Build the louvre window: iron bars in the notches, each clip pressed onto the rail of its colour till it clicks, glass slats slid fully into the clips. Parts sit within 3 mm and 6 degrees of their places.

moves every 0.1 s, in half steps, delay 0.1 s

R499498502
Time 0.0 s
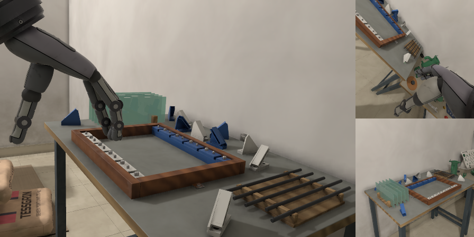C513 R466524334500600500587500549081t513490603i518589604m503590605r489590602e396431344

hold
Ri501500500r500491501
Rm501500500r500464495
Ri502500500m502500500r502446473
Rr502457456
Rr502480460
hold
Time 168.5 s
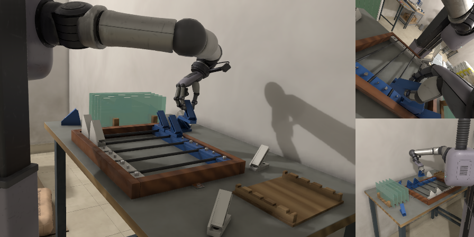C513 R507545489507599488415500448020t512523605i519555605m505556605r492536547e501491440

R499554492500490500500
R498538499
R498522499
hold
hold
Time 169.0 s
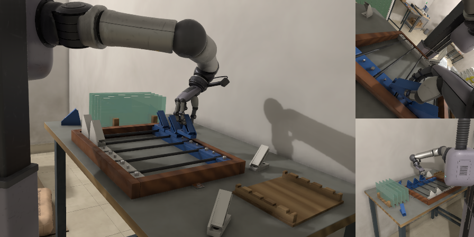C513 R507553487507599488417500444020t512523605i519555605m505556605r492536547e501491441

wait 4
R499498502
R497500503
hold
hold
hold
R499500502498502496500
R499504502496502492500
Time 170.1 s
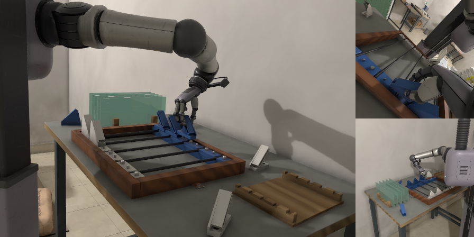C513 R507553488508599489417500444020t512523605i519555605m505556605r492536547e501491441

R497508503498502490500
R497510503496502492500
R499510502
R497512500
R497512500
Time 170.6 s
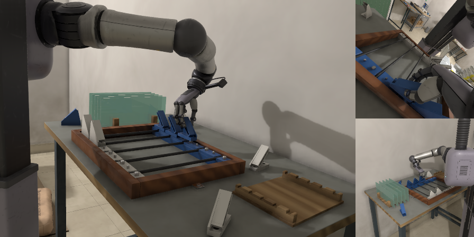C513 R507555488512598486417503445020t512523605i519555605m505556605r492536547e501491443

R497510500501500498500
hold
hold
hold
hold
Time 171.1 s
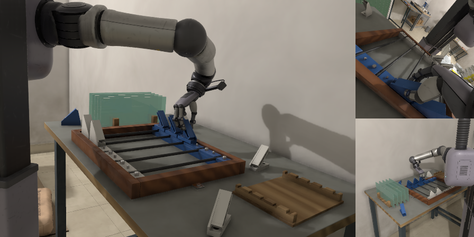C513 R507557488513598486416504445020t512523605i519555605m505556605r492536547e501491443

hold
Rt501506498i500497499m500498499
Rt499500500i500499500m500499500
Rt500498500i500502500m500502500
Rt500497500i500503500m500503500
Rt500497500i500504500m500504500
Rt500493500i500508500m500507500r500499502
Rr500499504
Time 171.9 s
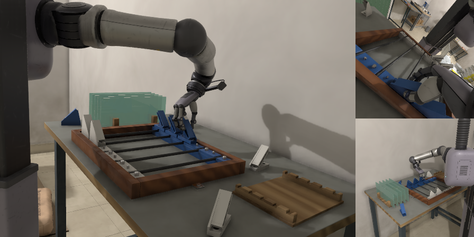C513 R507557488513598486416504445027t512519605i520559606m506559605r492536547e501491443

Rr500498505
Rr500499505
Rr500500505
R498498499502500501500
R501498496506500505500r500500502
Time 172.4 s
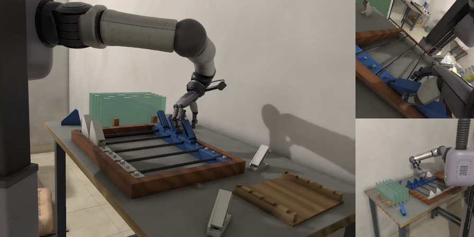C513 R507557488513598486416504445038t512514605i520565606m506564605r492534553e501491443

R502498494511500509500
R503498493514500511500
R503496493516500513500
R503496493517498511500e499502476
R503496493517498511500
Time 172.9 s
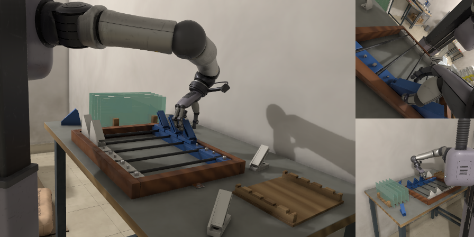C513 R508557487506600496416502445038t512514605i520565606m506564605r492534555e500492438

R502498491517498511500
R502498491516500513500
R503498493514500511500
R503496493514500511500
R502496494516498513500
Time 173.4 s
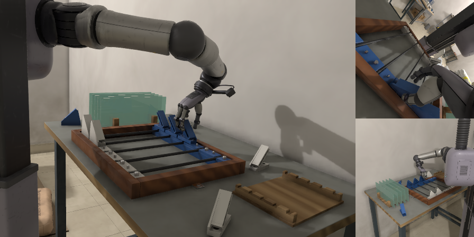C513 R509557486498600507416502445038t512514605i520565606m506564605r492534555e499493434

R502498494516498513500
R502498494517500511500
R503498493517500511500
R503498493517500511500
R503498493514498511500
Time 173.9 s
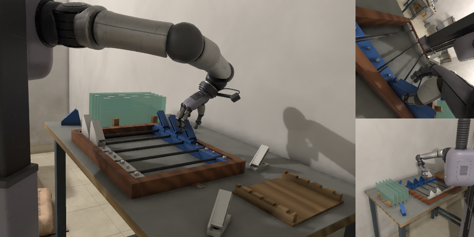C513 R510556484488597521417501445038t512514605i520565606m506564605r492534555e498495429

R502498491514498511500
R503498493514500511500
R502498494516500513500
R498498490514500511500
R488498483512498510500
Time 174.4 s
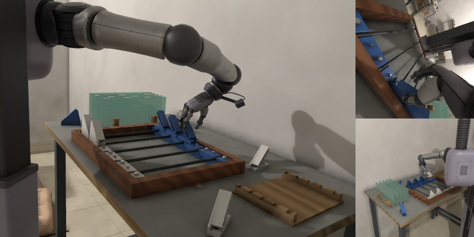C513 R510556483480593530417500444038t512514605i520565606m506564605r492534555e497496427

R479504478509498505500
R472510477505500504500
R474516484502500501500
R481522495
R487524503
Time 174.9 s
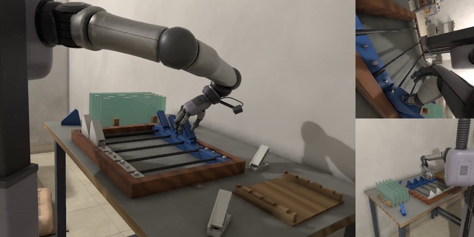C513 R506558479475590536417500444038t512514605i520565606m506564605r492534555e495498421

R491526508t501501500
R491528511t502503500
R492528514t504504501
Rt505505501
Rt506505501
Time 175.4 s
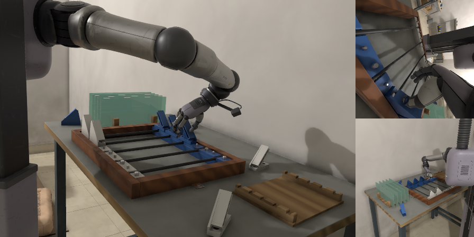C513 R506559478478590539416503445041t509511603i520565606m506564605r492534555e494498420

R492518514t507505501
R492508509t508506502
R495496506
R497484500t508506501
R500478497
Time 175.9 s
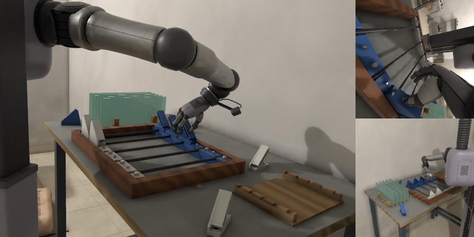C513 R506558479477590538417502445039t513513605i520565606m506564605r492534555e494498420

R501476496t502502500
R499482494t497498500
R500490497t495497500
Rt496497499
R499498502
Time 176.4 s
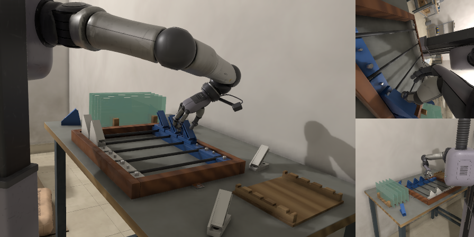C513 R506555478475590536417500444036t515516605i520565606m506564605r492534555e494498419

hold
hold
R499474502
R498450506498504499500
R497430523496520499500
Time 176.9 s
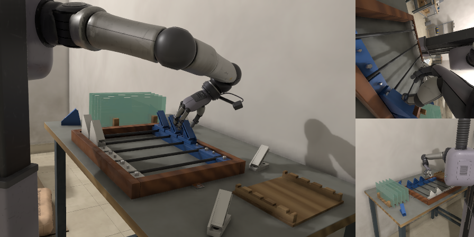C513 R506551478476590536417500444038t513514604i520565606m506564605r492534555e493497419

R496426543493538499500
R495444563488554498500
R497470574486562499500
R494490580486568499500
R496500582486570499500
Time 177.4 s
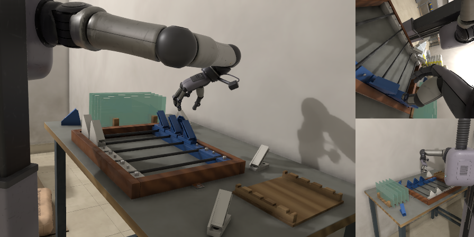C513 R506541489489593535403498475038t513514604i520565606m506564605r492534555e494497420

R496504582486570499500
R497506580486570502500
R497506580486568502500
R497506580486568504500
R496504582486568504500
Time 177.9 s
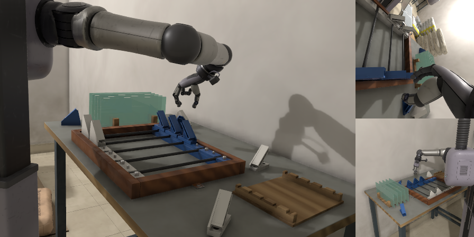C513 R507542507505597525404498528038t513514604i520565606m506564605r492534555e496495425

R497506580488570506500
R499506581489570507500
R499506581490570510500
R499504581491570511500
R499504581491570511500
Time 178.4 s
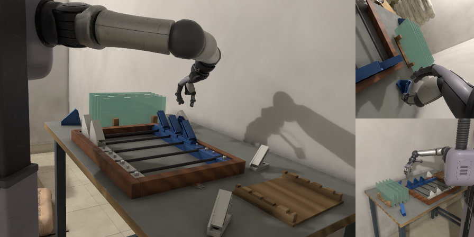C513 R507544526509599510436498577038t513514604i520565606m506564605r492534555e500491435

R500504580493570512500
R500504580494570513500
R500506580496570515500
R500506580499570514500
R500506580499570514500
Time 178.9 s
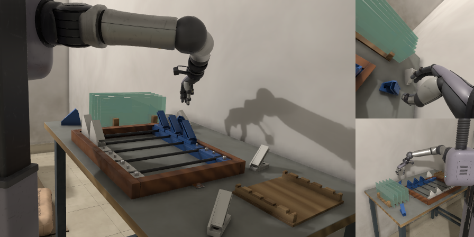C513 R507546542503600502479498598038t513514604i520565606m506564605r492534555e501489445

R500504577502568514500
R500504577502568514500
R499504574504566514500
R500508567503562513500
R499510558503554513500
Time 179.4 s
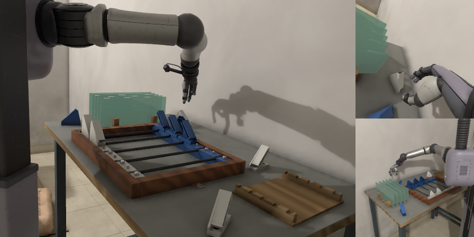C513 R508547559493600504531498595038t513514604i520565606m506564605r492534555e500485461

R499514548502546510500e486504556
R498518537502536507500
R500520523502522504500
R500518510
R497512503
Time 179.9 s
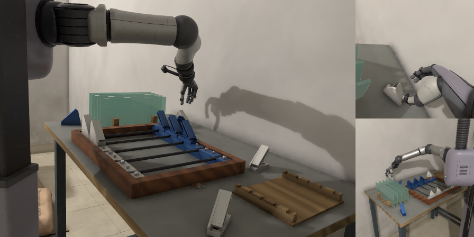C513 R508552569488599508557500583038t513514604i520565606m506564605r492534555e497486473

R498504499500502500500
hold
hold
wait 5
R496520499500498500500
R493542499
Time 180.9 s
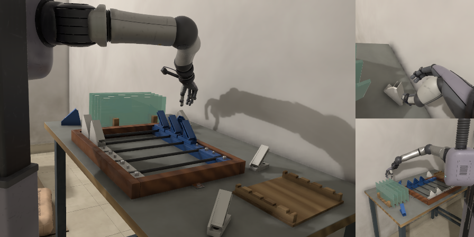C513 R508552569488599508557500582038t513514604i520565606m506564605r492534555e497486474

R490558500
R490556502501498498500
R492544501
R494530501
R496516499
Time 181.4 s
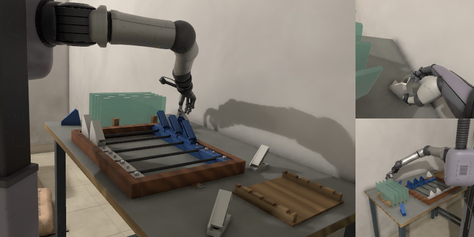C513 R507563569489599508556500583038t513514604i520565606m506564605r492534555e496489477

hold
hold
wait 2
Rt500508500i500491500m500492500
Rt500512500i500488500m500489500
Rt500503500i500499500m500499500
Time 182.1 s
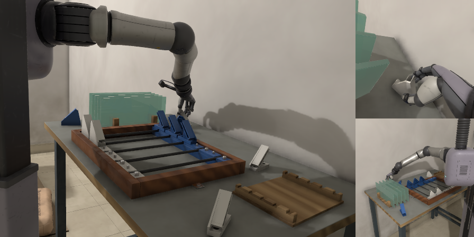C513 R506565569489599508556500583035t513515604i520563606m506563605r492534555e496490478

Rt500507499i500497499m500498499r500500499
Rt501510497i499495498m500496498r500500497
Rt501511497m499494498
hold
Rr500500498
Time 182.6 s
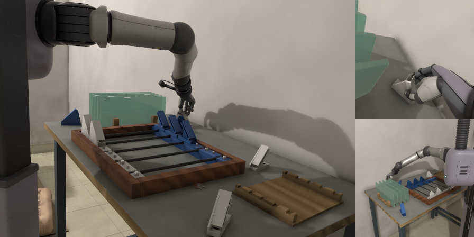C513 R506565569489599508556500583020t513524604i520557605m505557604r492534553e496490478

R498488499t500508498r500500498
R498470499m500496499r500500498
R498444499r500500498
R497420500
R496408499r500501498
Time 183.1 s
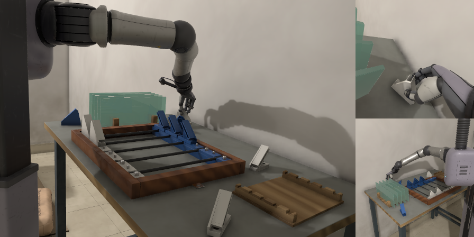C513 R506559569489599508556500583020t513524604i519557605m505557604r492534550e497487475

R497404497
R498414499e506484479
R498430499
R497452500r500501499
R497474500
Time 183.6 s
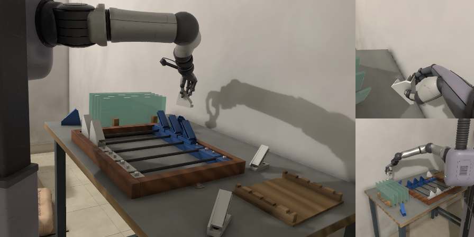C513 R506542569489599508556500583020t513524604i519557605m505557604r492535548e498483472

hold
hold
R498498499
hold
B498499499
B492497495
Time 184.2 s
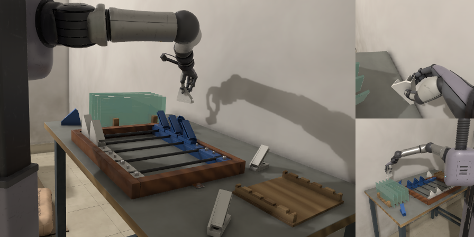C513 R506539569489599508556500583020t513524604i519557605m505557604r492536547e498483471

B483494490
B473491485
B464488480
B457486476
B451484472
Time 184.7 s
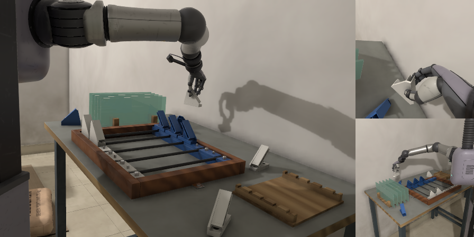C513 R515539548489599509560500580020t513524604i519557605m505557604r492536547e501483455

B446483469
B441481466
B438480464
B436480463
B435480463
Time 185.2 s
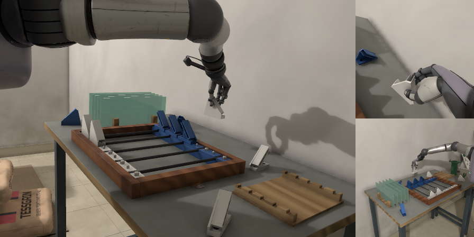C513 R533539493490599510571500570020t513524604i519557605m505557604r492536547e505483399

B436480463
B438480465
B442481467
B446483469
B452485472
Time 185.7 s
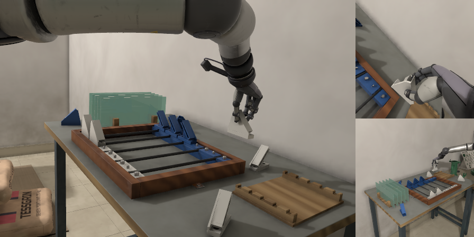C513 R542539438492599512580500560020t513524604i519557605m505557604r492536547e502483349

B459487476
B467489481
B475492486
B484494490
B492497495
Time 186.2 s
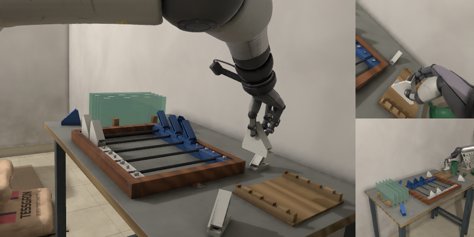C513 R543539411493599512583499555020t513524604i519557605m505557604r492536547e499483326

hold
hold
hold
hold
hold
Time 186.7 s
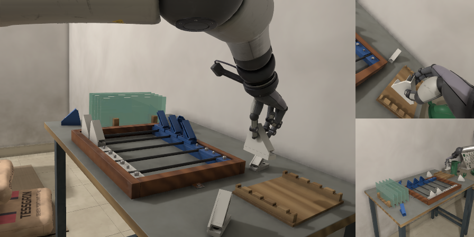C513 R544539410493599512584500555020t513524604i519557605m505557604r492536547e498483323

R476500511
R451502525500498500500
R420504538
R398506546
R383508550
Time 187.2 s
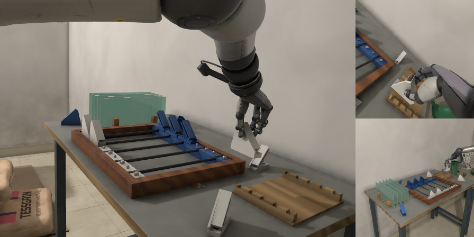C513 R535540415493599512583500555020t513524604i519557605m505557604r492536547e498482324

R377510550e501500534
R377512550
R377512550
R376510549500498500500
R376510549t499508498m500495499
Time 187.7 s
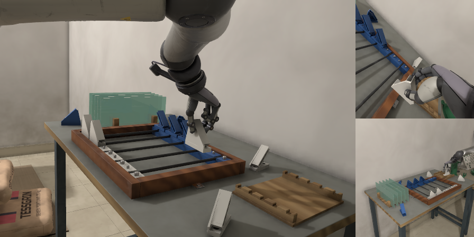C513 R508543426493599512583500555020t513524604i519557605m505557604r492536547e498481333

R376512549
R377512550e481502585
R375512550e475506588
R375510550e470506589
R377510550e460508594
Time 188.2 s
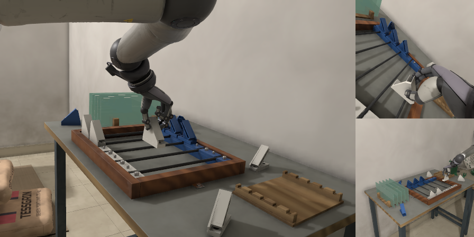C513 R481546438493599512583499556020t511524604i519556605m505557605r492536547e495480350

R381512548
R391512543502498501500
R403514537t501509498m500495498
R422518530
R441522522
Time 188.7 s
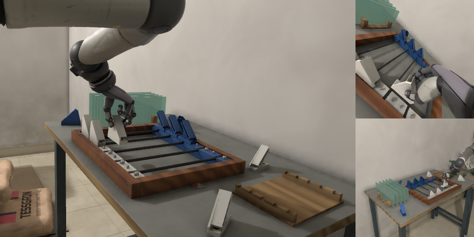C513 R456549448492599512582500557020t511524604i519556605m505556605r492536547e484482372

R464522512
R482518506
R494512501
hold
hold
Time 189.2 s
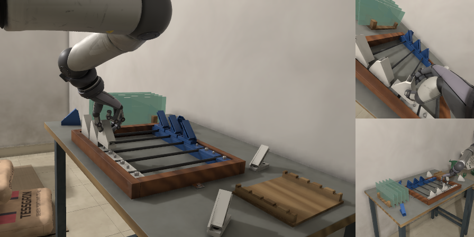C513 R451553450492599512582500557020t512524604i519556605m505556605r492536547e481484376

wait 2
R498504499497504497500t502509498
R500510500494506495500e492514509
R500516500494506495500e491516511
R500518500e490512510
R498516499498504499500e495510506
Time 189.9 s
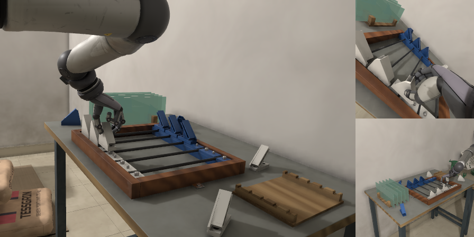C513 R452555450494599510584500555020t513524604i519556605m505556605r492536547e480486377

R498512499e497510503
Re499506502
hold
hold
hold
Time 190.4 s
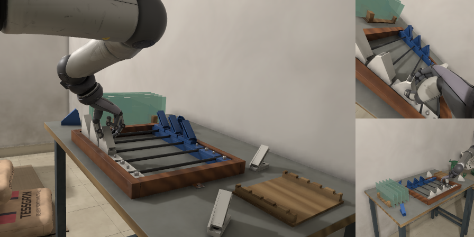C513 R452557450495599509585500553022t512523604i520557605m505557605r492536547e479487378

hold
Rt501505499i500498500m500498499
Rt500499500i500499500m500499500
Rt500498500i500501500m500501500
Rt500497500i500503500m500503500
Rt500497500i500504500m500504500
Rt500493500i500506500m500506500r500499502
Rr500499504
Rr500499504
Ri500502500r500499505
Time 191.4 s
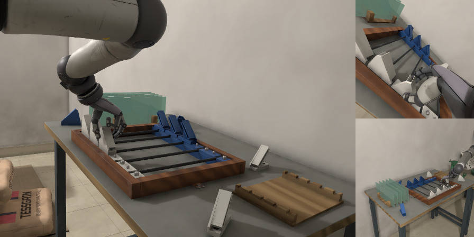C513 R452558450495599509585500553035t512516604i520563605m505563605r492535550e479488378

Rm500501500r500499504
R501500498503498503500r500499503
R504498495509498505500r500500502
R508496491512498507500
R507496488515498510500
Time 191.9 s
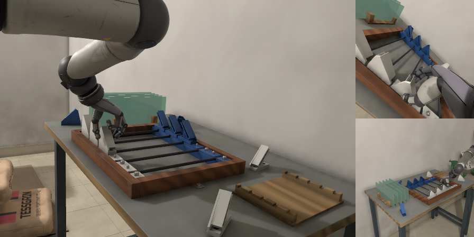C513 R452558450493599512584500554037t512515604i520564605m505564605r492534555e480488377

R507496488517498511500
R507496488517498511500
R507494488516498513500
R509494489516498513500
R508496491517498511500
